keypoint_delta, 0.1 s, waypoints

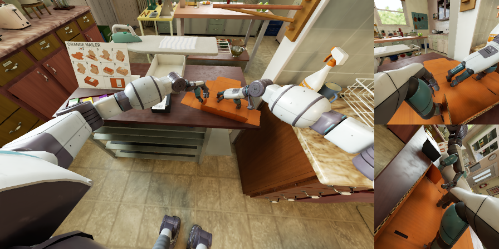R 278 604 603, 13 94 31, -87 -3 48, 119, tips 22 -14 151, 30 124 155, 6 130 155. L 117 580 625, 48 86 -17, -46 9 -88, 37, tips 20 -29 153, 30 -86 154, 6 -87 154. Base. Head 18 55. Camera 625, 0 82 58, 100 0 0

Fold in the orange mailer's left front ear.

R503526499489498507511503489t504504501i505489502m500500500 L534514465501505516497501508t501498500i500500500m500500500 E501499
